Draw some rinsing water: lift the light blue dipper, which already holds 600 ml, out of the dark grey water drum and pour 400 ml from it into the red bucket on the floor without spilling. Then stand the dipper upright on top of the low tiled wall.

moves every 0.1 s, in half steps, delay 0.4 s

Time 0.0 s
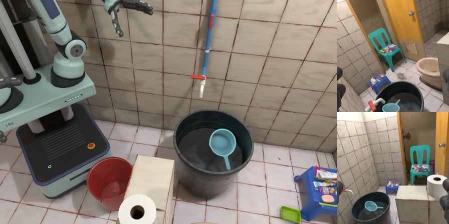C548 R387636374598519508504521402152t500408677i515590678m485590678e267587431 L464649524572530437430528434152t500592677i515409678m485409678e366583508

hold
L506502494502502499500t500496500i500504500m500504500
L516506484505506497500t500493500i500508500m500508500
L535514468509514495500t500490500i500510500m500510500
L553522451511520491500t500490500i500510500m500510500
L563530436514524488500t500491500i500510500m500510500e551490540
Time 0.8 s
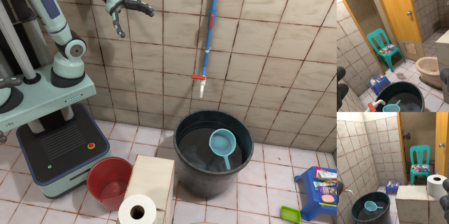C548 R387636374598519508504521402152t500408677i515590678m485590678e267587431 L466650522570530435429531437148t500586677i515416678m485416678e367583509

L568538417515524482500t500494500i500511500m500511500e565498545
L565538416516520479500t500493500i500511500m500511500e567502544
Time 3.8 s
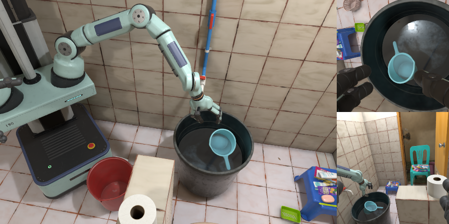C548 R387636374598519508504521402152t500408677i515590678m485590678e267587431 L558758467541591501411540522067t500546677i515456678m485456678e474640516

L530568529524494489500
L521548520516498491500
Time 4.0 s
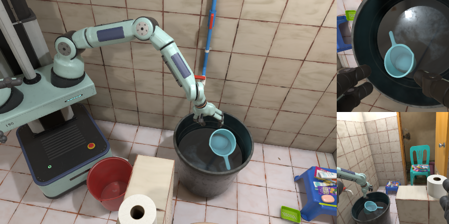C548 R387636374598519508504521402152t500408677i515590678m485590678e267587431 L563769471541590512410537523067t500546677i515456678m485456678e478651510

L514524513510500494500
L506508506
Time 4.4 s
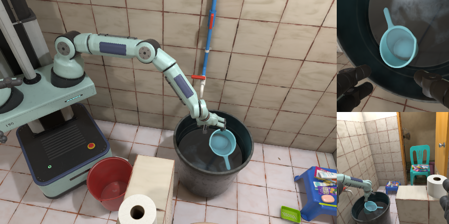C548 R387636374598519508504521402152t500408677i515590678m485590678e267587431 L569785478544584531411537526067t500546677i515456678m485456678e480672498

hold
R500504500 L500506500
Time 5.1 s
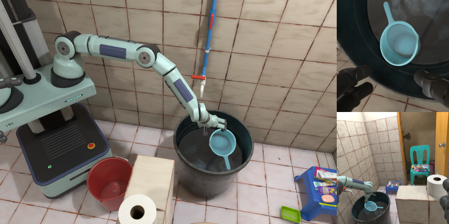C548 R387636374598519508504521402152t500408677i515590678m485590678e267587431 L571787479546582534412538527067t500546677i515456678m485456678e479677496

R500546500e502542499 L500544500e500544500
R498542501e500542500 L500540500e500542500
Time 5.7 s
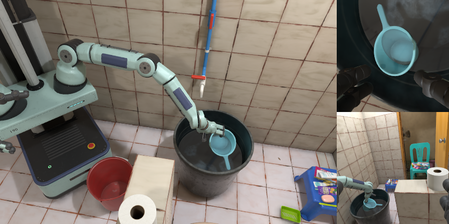C548 R387650374598519508504521402152t500408677i515590678m485590678e267600430 L571801479546582534412538527067t500546677i515456678m485456678e479691495

R500536500e498542501 L500536500e500538500
R500530500e498542504 L500530500e501532502
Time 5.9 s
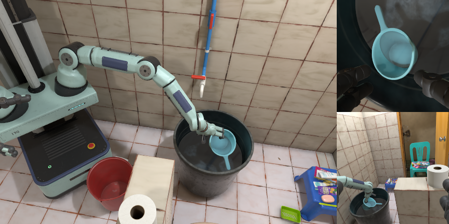C548 R387655374598519508504521402152t500408677i515590678m485590678e267604430 L571806479546582534412538527067t500546677i515456678m485456678e479695495

R500518500e498528504 L500516500
L500504500
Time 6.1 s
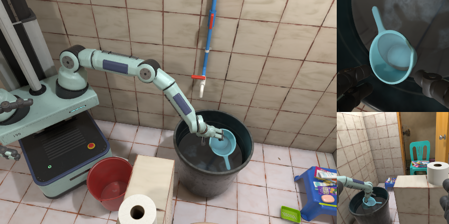C548 R387659374598519508504521402152t500408677i515590678m485590678e267609430 L571810479546582534412538527067t500546677i515456678m485456678e479700495

hold
hold
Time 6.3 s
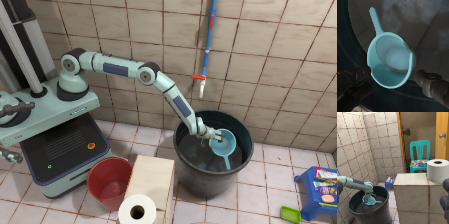C548 R387663374598519508504521402152t500408677i515590678m485590678e267613430 L571814479546582534412538527067t500546677i515456678m485456678e479704495

hold
L500502500
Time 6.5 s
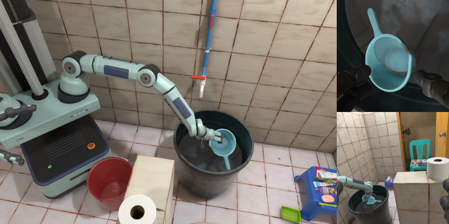C548 R387665374598519508504521402152t500408677i515590678m485590678e267617431 L571816480546582534412538527067t500546677i515456678m485456678e479706495

L501514506
L502528515
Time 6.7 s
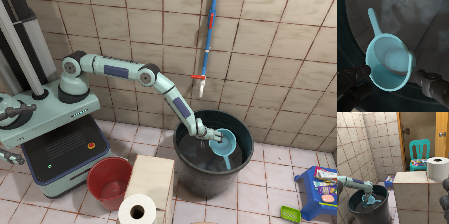C548 R387665374598519508504521402152t500408677i515590678m485590678e267617431 L571816479546582534412538527067t500546677i515456678m485456678e479706495

L504548528497500499500
L508564537
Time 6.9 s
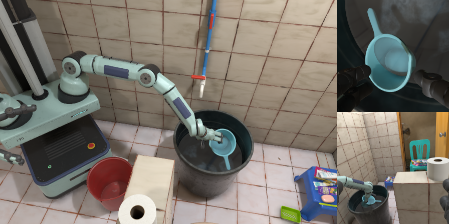C548 R387665374598519508504521402152t500408677i515590678m485590678e267617431 L571816479546582534412538527067t500546677i515456678m485456678e479706495

L505580548
L501586550499500498500
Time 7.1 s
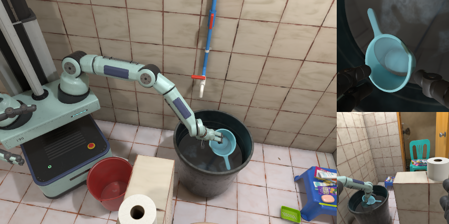C548 R387665374598519508504521402152t500408677i515590678m485590678e267617431 L571817480546582534412538527067t500546677i515456678m485456678e479707495

L498576545
L494562538
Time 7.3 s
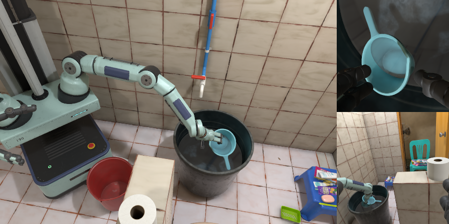C548 R387665374598519508504521402152t500408677i515590678m485590678e267617431 L571822482546582533412538527067t500546677i515456678m485456678e480710497

L494550534499502498500
L492546530
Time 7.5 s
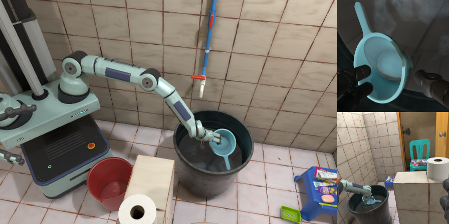C548 R387665374598519508504521402152t500408677i515590678m485590678e267617431 L572830487546583533412538527067t500546677i515456678m485456678e480717499

L493538525
L494530517
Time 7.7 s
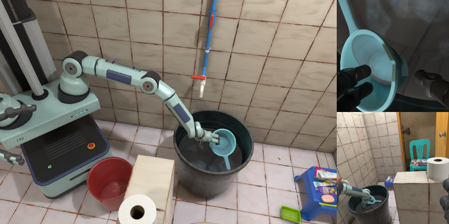C548 R387665374598519508504521402152t500408677i515590678m485590678e267617431 L571839492546583533412539526067t500546677i515456678m485456678e480723500

L497514511
hold
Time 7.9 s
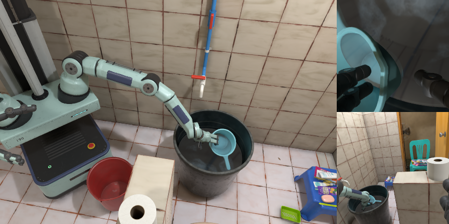C548 R387665374598519508504521402152t500408677i515590678m485590678e267617431 L571845496546582533412539527067t500546677i515456678m485456678e480727502

L500500500
hold
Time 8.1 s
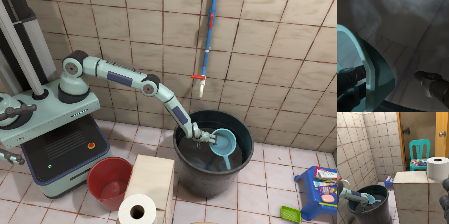C548 R387665374598519508504521402152t500408677i515590678m485590678e267617431 L570849499547582532412539527067t500546677i515456678m485456678e480730503

Lt500489500i500511500m500512500
Lt500483502i500515500m500515500
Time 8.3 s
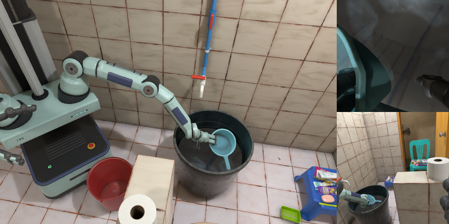C548 R387665374598519508504521402152t500408677i515590678m485590678e267617431 L570851500547582532412539527067t500546677i515456678m485456678e479731504

Lt500471493i500515500m500515500
Lt500468487i500512499m500511499
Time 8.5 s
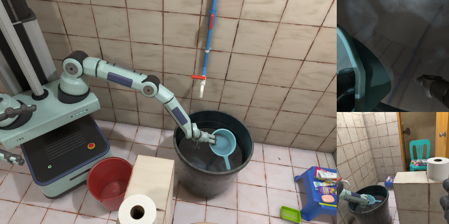C548 R387665374598519508504521402152t500408677i515590678m485590678e267617431 L570851500547582532412539527067t500546677i515456678m485456678e479731504

Lt500469485i500509500
Lt500474485i500505500m500504500
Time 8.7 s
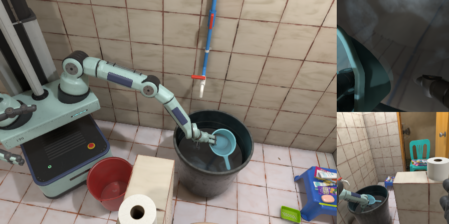C548 R387665374598519508504521402152t500408677i515590678m485590678e267617431 L570851500547582532412539527063t500543677i515458678m485458678e479731504

Lt500479487i500502500
Lt500481488
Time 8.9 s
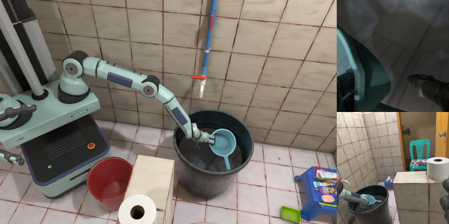C548 R387665374598519508504521402152t500408677i515590678m485590678e267617431 L570851500547582532412539527037t500528677i515469678m485469678e479731504

Lt500483490i500501499
Li500504498m500504499
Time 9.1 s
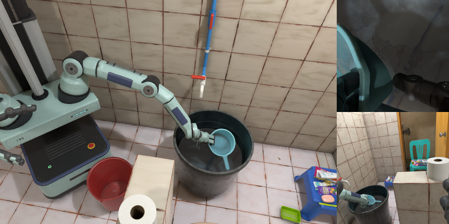C548 R387665374598519508504521402152t500408677i515590678m485590678e267617431 L570851500547582532412539527010t500507666i515474678m485474678e479731504

Li500510496m500509497
Li500518494m500516495
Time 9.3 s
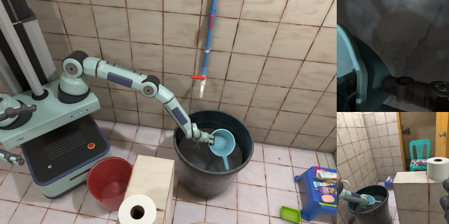C548 R387665374598519508504521402152t500408677i515590678m485590678e267617431 L570851500547582532412539527000t500493659i515475679m485475678e479731504

Li500521494m500521494
Li500520495
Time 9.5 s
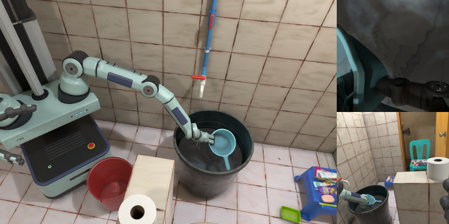C548 R387665374598519508504521402152t500408677i515590678m485590678e267617431 L570851500547582532412539527000t500488657i515470679m485471679e479731504

hold
hold
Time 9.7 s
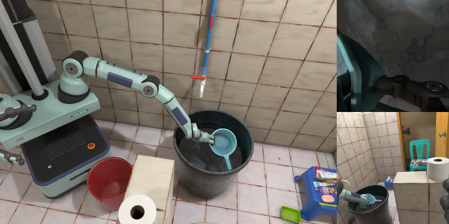C548 R387665374598519508504521402152t500408677i515590678m485590678e267617431 L570851500547582532412539527000t500487659i515466680m485467680e479731504

L503496501
hold
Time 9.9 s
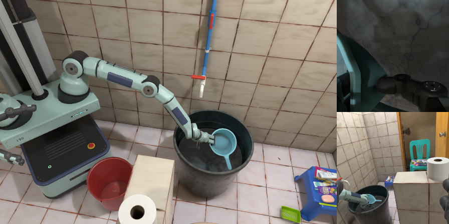C548 R387665374598519508504521402152t500408677i515590678m485590678e267617431 L569851500546583532412539527000t500488659i515467679m485469679e479731504

hold
hold
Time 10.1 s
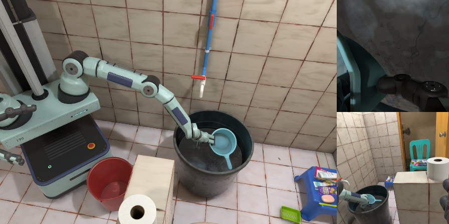C548 R387665374598519508504521402152t500408677i515590678m485590678e267617431 L569851500546583532412539527000t500488659i515467679m485469679e479731504

L491490496496498500500
L480480493489498502500
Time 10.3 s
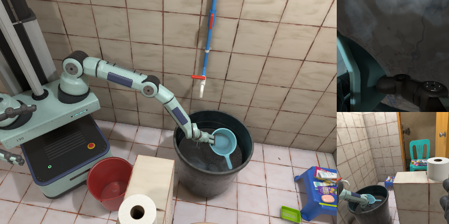C548 R387665374598519508504521402152t500408677i515590678m485590678e267617431 L570851500546583532412539527000t500488659i515467680m485469679e479731504

L466468489482498501500
L456460488476498502500
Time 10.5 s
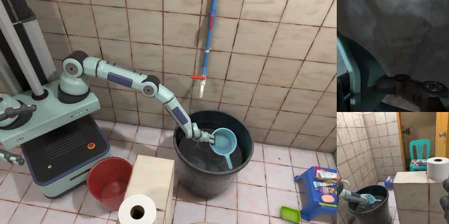C548 R387665374598519508504521402152t500408677i515590678m485590678e267617431 L570851500546583532412539527000t500488659i515467680m485469679e479731504

Re501500502 L446446483472496504500e508388518
L441434478471496505500
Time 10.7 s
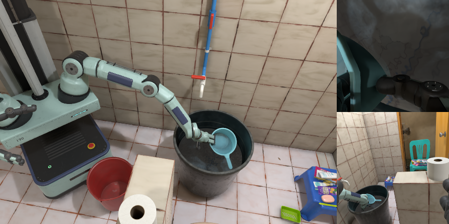C548 R387665374598519508504521402152t500408677i515590678m485590678e267617431 L569851500546583531412539526000t500488659i515467680m485469679e480730504

L436424470470496504500
L438418460473494502500
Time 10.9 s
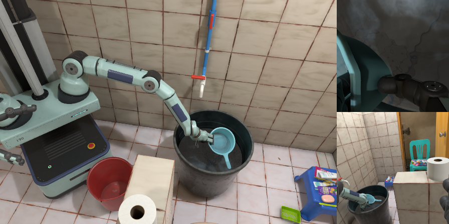C548 R387665374598519508504521402152t500408677i515590678m485590678e267617431 L566848499545585527411540523000t500490659i515468680m485470679e481722506

L440414452478494501500
L446414446482494501500i500521494
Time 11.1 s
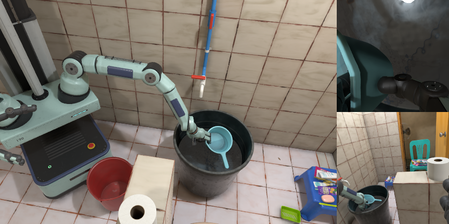C548 R387665374598519508504521402152t500408677i515590678m485590678e267617431 L560843497543588519410540518000t500490659i515468680m485470679e482710508

L448414442484494500500t500489492
L451414438487494498500m500516495
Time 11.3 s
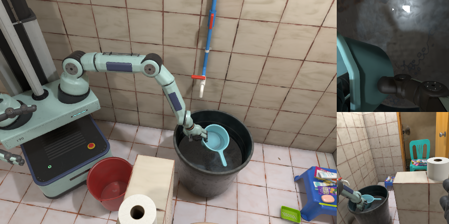C548 R387665374598519508504521402152t500408677i515590678m485590678e267617431 L553836494541591509409540513000t500489659i515467680m485471679e482698510

L452414437490494499500e471428498
R497500499 L454414436490494499500
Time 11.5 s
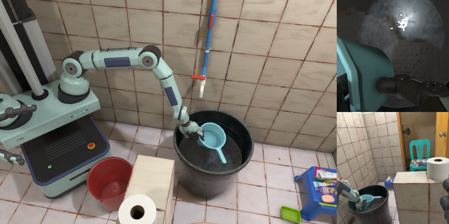C548 R387665374598519508504521402152t500408677i515590678m485590678e267617431 L546828489539592503408539507000t500488658i515466680m485472679e480687511

L451416438492492498500
L444420438492490498500
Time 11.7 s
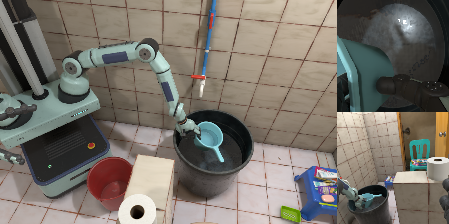C548 R387665374598519508504521402152t500408677i515590678m485590678e267617431 L540819483538592498408538503000t500488658i515466680m485472679e477678511

L436426437492488498500
L429434441494484497500
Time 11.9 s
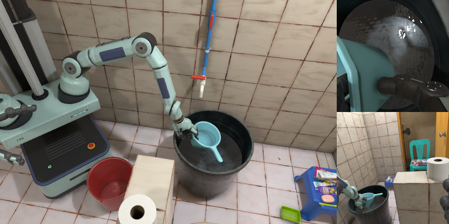C548 R387665374598519508504521402152t500408677i515590678m485590678e267617431 L534811477538592495407538499000t500489658i515467680m485472679e474670511

L420442445495480496500
L411452450497476495500e464462470
